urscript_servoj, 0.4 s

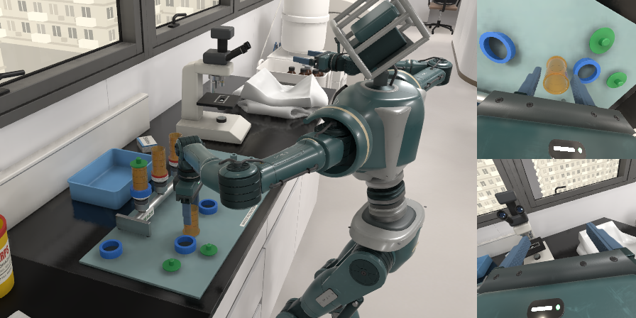R joints 70 103 -69 127 3 -24 -88, 492 -427 1195, 100 1 -1, 1 -100 1, 110. L joints 89 83 -98 114 -93 81 -125, 372 392 922, 0 -1 -100, -40 92 -1, 59. Torso joints 403. Base. Camera -373 1225 1662, 51 -73 -45, -81 -59 3
servoj([1.2267, 1.8005, -1.2070, 2.2154, 0.0456, -0.4217, -1.5385]) # right
rq_move(0) # right
servoj([1.5607, 1.4435, -1.7179, 1.9913, -1.6238, 1.4211, -2.1838]) # left
rq_move(119) # left
set_torso([0.403])
set_base([0.000, 0.000, 0.0000])

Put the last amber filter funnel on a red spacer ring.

servoj([1.5611, 1.4438, -1.7171, 1.9921, -1.6235, 1.4220, -2.1835]) # left
rq_move(166) # left
